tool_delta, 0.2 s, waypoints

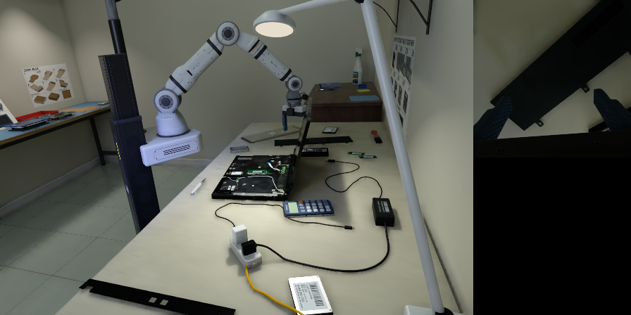R 249 435 1485, 0 100 0, 74 0 -67, 103. Base. Camera 505, -3 35 94, 100 9 0

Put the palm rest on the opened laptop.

R518528497500500567500 B500500500
